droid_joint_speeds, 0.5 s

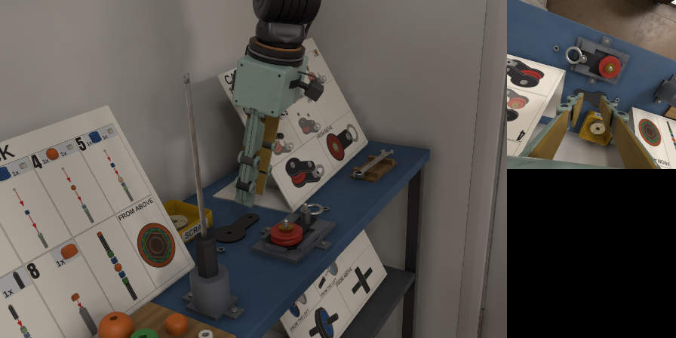R joints 19 41 109 22 19 -51, 800 -226 92, 24 5 -97, -19 98 0, 42. Torso joints 47. Camera 272 506 495, 54 -75 -38, -83 -56 -7

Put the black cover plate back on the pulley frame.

[-0.07, 0.12, -0.36, -0.56, 0.48, -1.29, 0.76, 0.000]
